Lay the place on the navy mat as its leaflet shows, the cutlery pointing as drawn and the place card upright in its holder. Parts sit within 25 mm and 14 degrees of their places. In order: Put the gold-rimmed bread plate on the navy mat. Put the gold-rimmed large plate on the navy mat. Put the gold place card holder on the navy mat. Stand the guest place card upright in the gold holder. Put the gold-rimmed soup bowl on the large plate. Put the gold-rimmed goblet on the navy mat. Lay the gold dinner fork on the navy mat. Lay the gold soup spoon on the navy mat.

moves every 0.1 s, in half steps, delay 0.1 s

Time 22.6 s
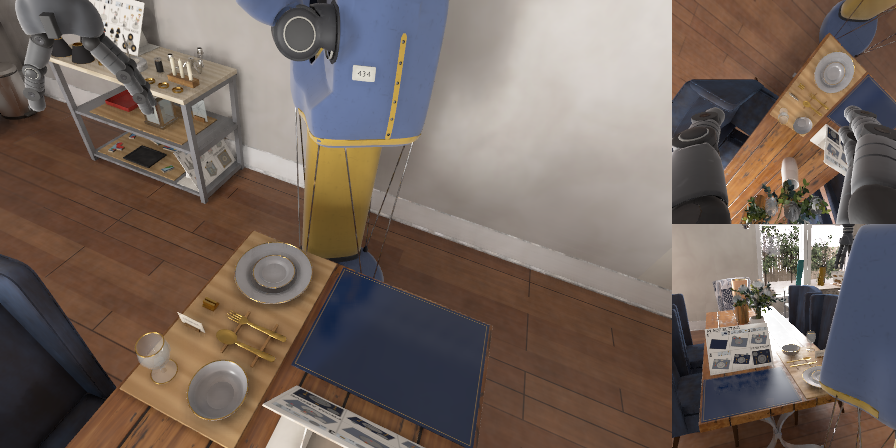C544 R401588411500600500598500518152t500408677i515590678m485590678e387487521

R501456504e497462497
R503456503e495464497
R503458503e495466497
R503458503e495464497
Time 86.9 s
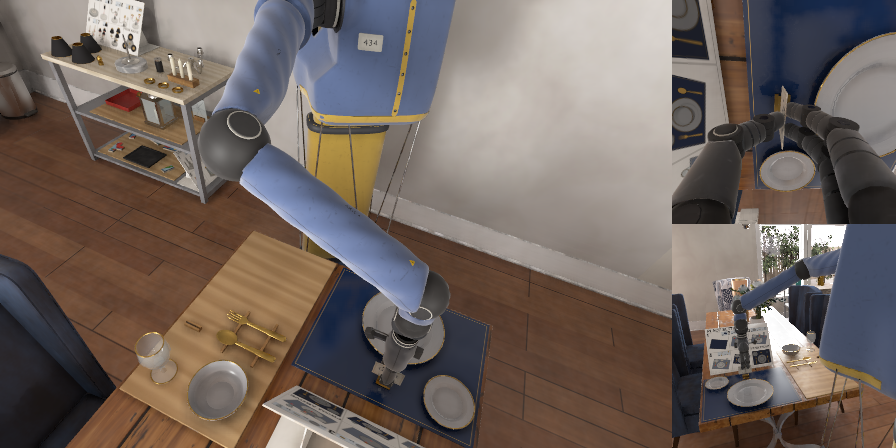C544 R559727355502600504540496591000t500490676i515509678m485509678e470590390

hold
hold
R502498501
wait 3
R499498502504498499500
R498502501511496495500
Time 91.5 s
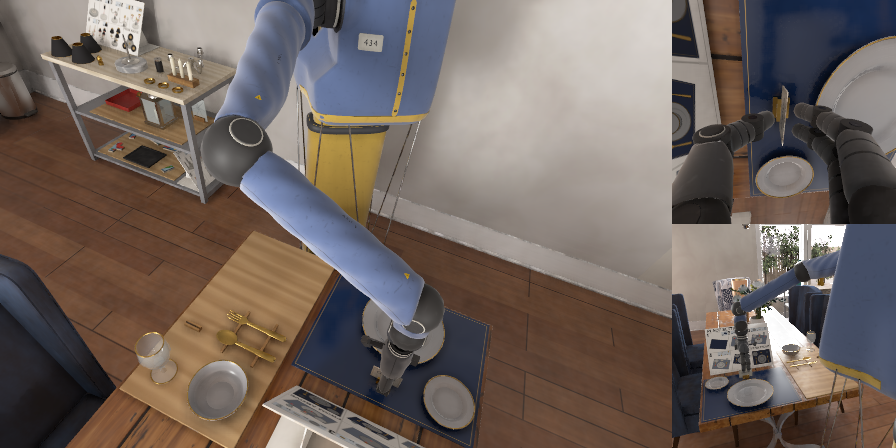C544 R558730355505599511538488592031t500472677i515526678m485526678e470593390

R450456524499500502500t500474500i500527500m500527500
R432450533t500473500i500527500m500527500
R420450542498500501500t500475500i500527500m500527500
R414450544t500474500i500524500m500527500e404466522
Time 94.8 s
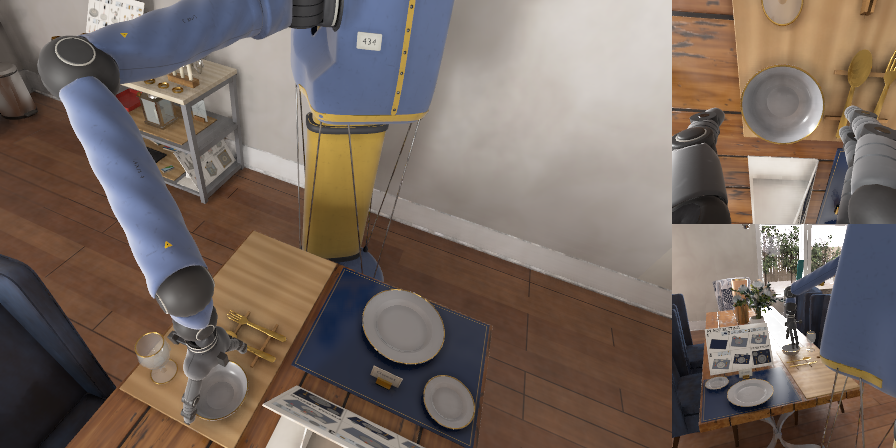C544 R453722342500600500539500592152t500408676i515591678m485591678e399578417

R502528499
R501540498500498500500
R502544499
R501544502
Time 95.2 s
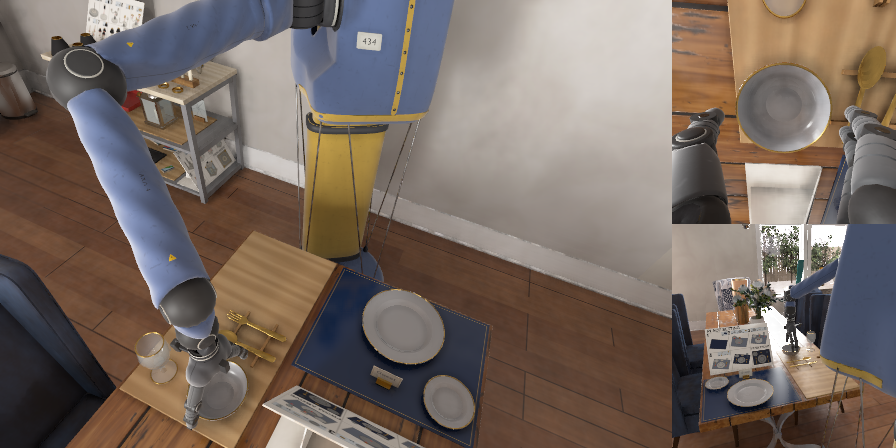C544 R453729342500600501539499592152t500408676i515591678m485591678e402581416

R501532502
R501518504e514512490
hold
R502496501
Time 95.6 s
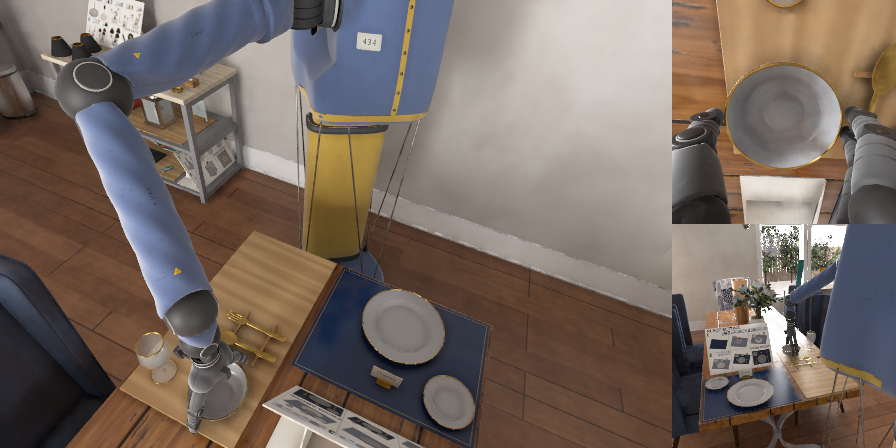C544 R453736342500600501539500592152t500408676i515591678m485591678e404585415

R501496502
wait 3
Rt500506500i500495500m500495500
hold
Rt500505500i500495500m500495500
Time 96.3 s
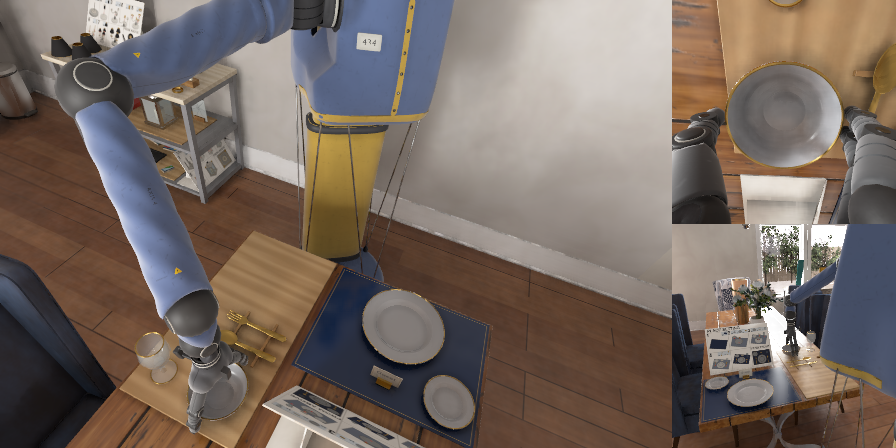C544 R453736342500600500539500592152t500412677i515588678m485587678e404585415

Rt500504500i500496500m500496500
Ri500496500m500496500
Rt500503500i500496500m500496500
Rt500503500i500496500m500496500
Rt500503500i500496500m500496500
Rt500503500i500496500m500496500
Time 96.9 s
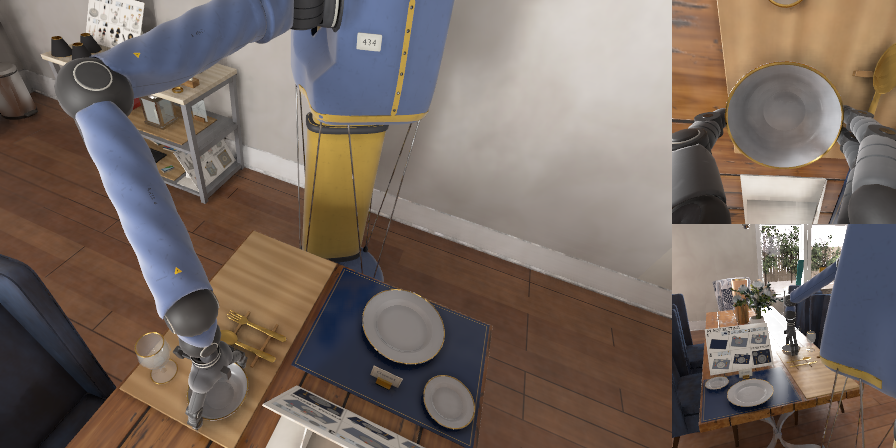C544 R453736342500600500539500592137t500419677i515579678m485579678e404585415

Rt500503500i500501500m500501500
Rt500501501i500499500m500499500
Rt500504502i500496501m500496501
Rt500508503i500491502m500491502
Rt500509502
Rt500510501i500492501m500492501
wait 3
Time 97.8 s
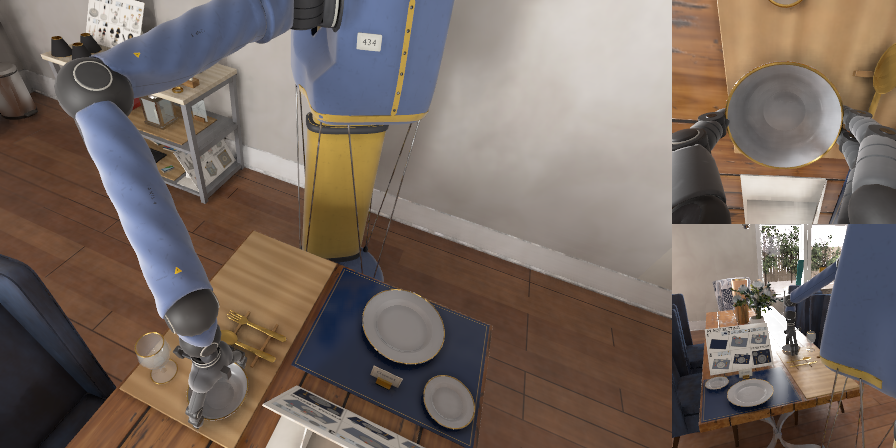C544 R453736342500600500539500592132t500422677i515577678m485576678e404585415

hold
hold
hold
R501494502
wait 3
R503486503
R503476503
R501464502
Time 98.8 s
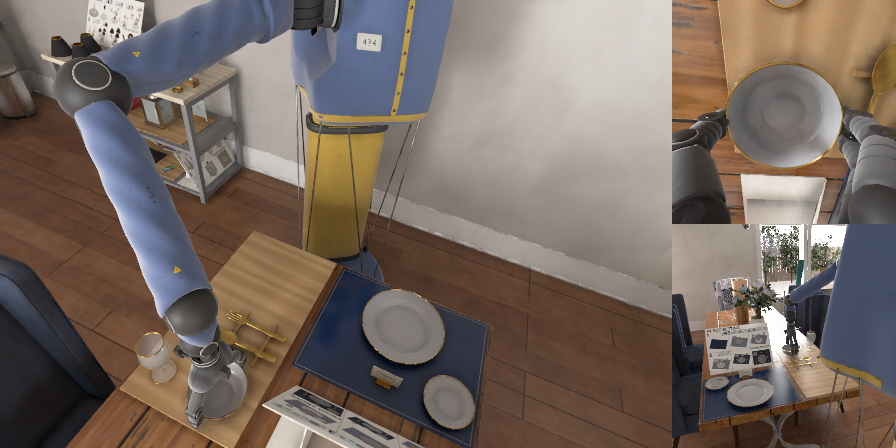C544 R453735342500600500539500592132t500422677i515577678m485576678e404585415

R503454503
R510458508
R519466516
R534474528
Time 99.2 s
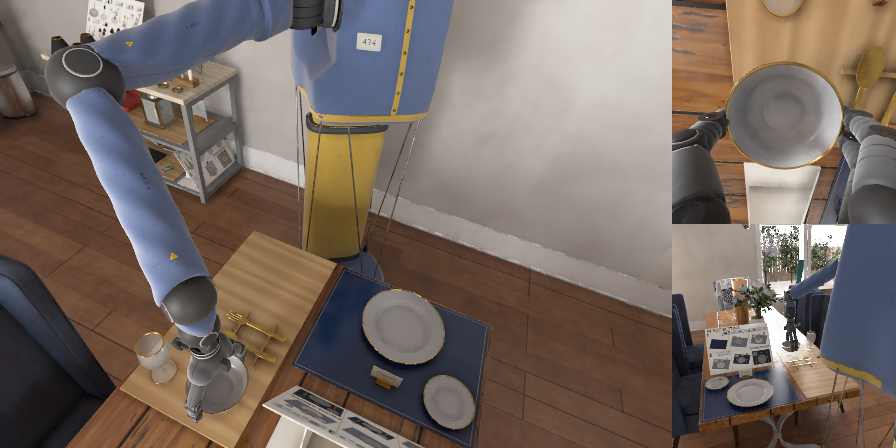C544 R454727343500600500539500592132t500422677i515577678m485576678e401581416

R551476542
R565480555
R575480565e510498491
R581482569e515500488
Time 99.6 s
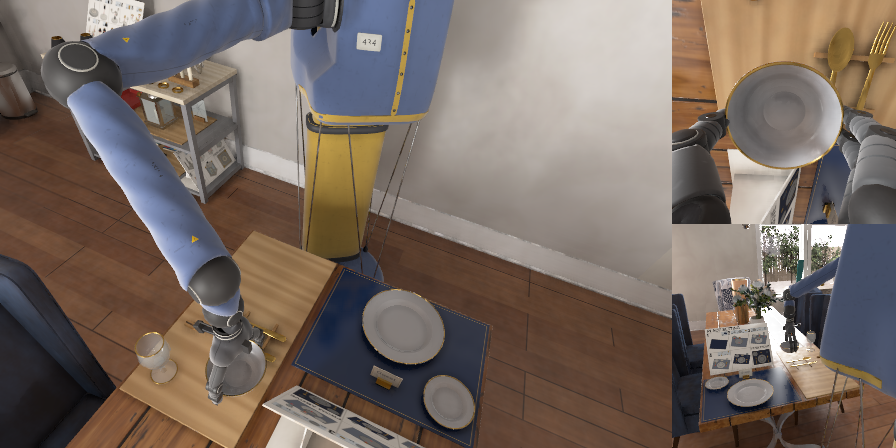C544 R466723353500600500539500592132t500422677i515577678m485576678e400579417

R578484568e517504487
R581486569e519508487
R582488567e524510483
R586490564e535510476
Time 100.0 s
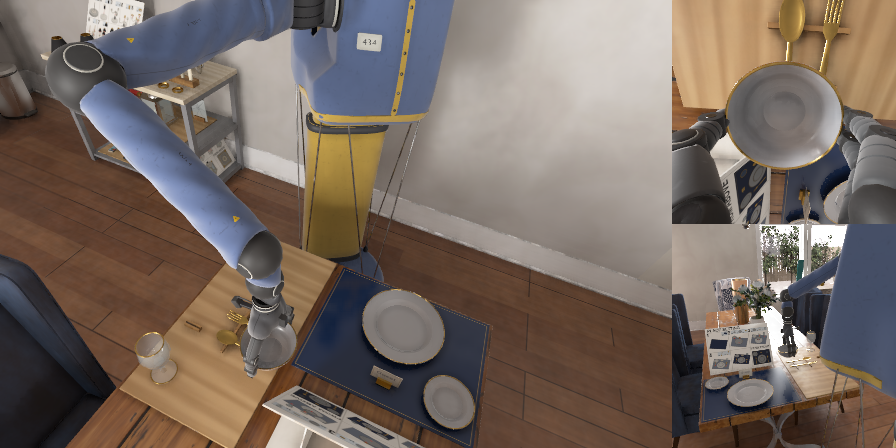C544 R483721367500600499539501592132t500422677i515577678m485576678e403579415

R590492563e542510472
R591494554
R595496551
R598498548
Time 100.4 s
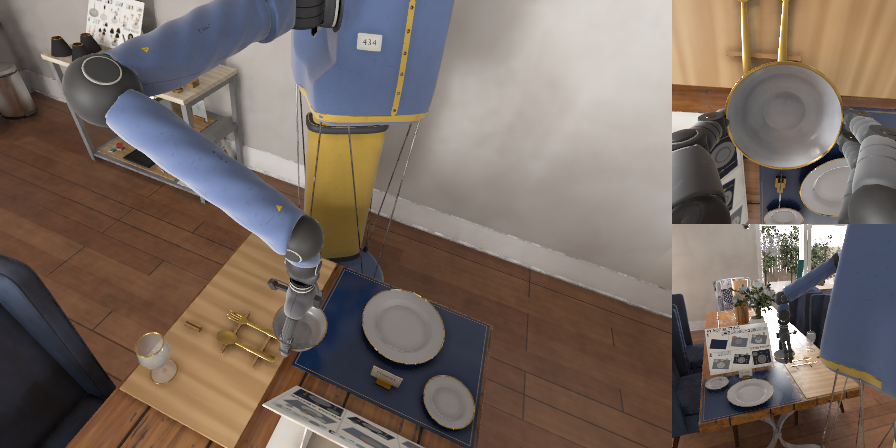C544 R503720380500600500539500592132t500422677i515577678m485576678e412581409

R597502544e571522464
R600506539e581518462
R602506532
R602508526
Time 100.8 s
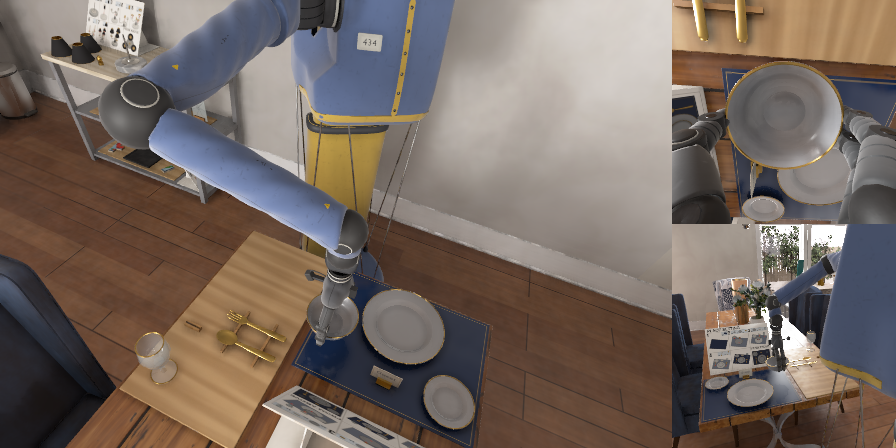C544 R524722389500600500539500592132t500422677i515577678m485576678e428585401

R602512524
R603514522
R604514517e597524476
R603514514e600522479
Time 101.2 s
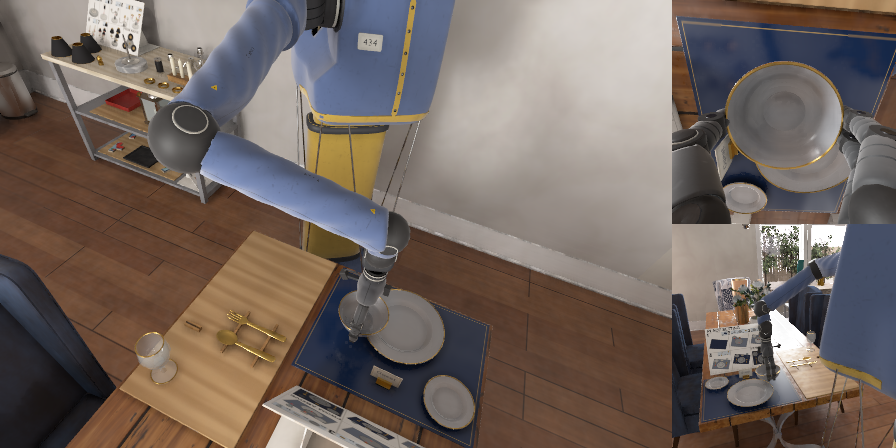C544 R546725394500600500539500592132t500422677i515577678m485576678e448592395

R600516517e591524486
R592516517
R582514513
R567510511
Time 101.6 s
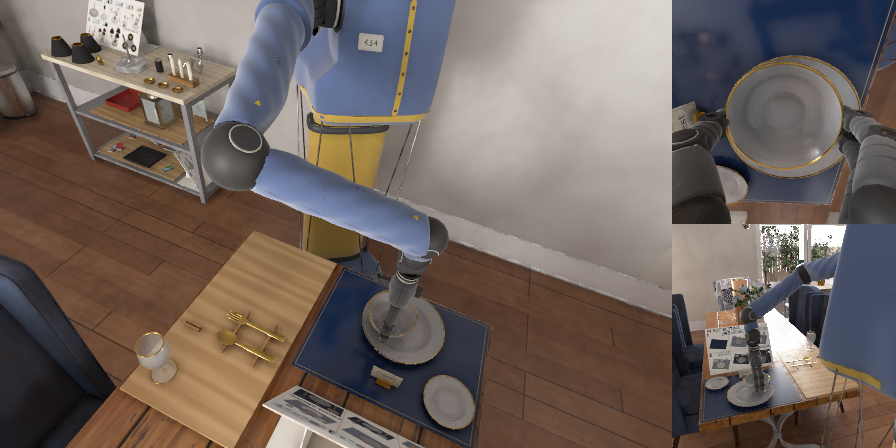C544 R567730396500600500539500592132t500422677i515577678m485576678e469597391

R552510509
R531512506
R514514505
R505514503
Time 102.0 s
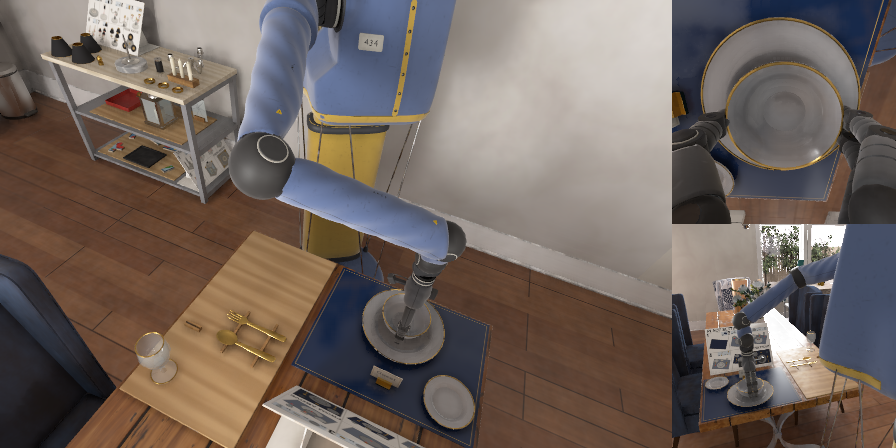C544 R577733398500600500539500592132t500422677i515577678m485576678e480601391

R502512501500500500500
hold
hold
R501496504
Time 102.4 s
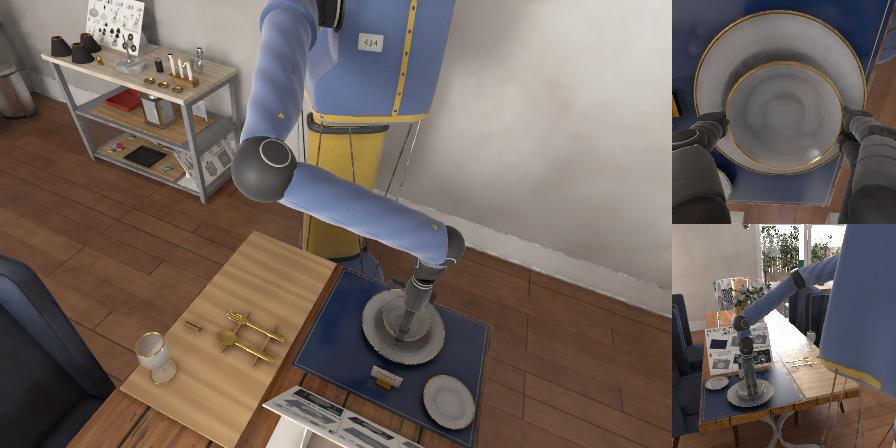C544 R577736398500600500539500592132t500422677i515577678m485576678e481603392

hold
hold
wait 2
R501498502
hold
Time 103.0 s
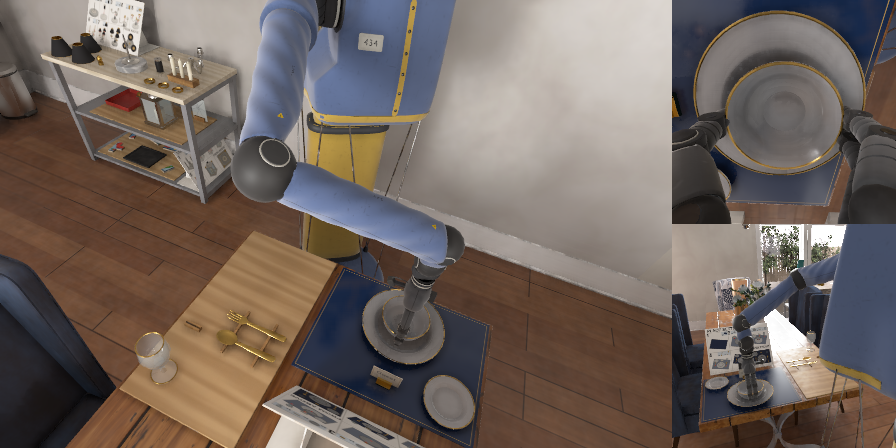C544 R577736398500600500539500592132t500422677i515577678m485576678e481603392

hold
R502496501
hold
R502498501t500504501i500496501m500496501
Rt500501500i500500501m500500501
Rt500499500i500502500m500502500
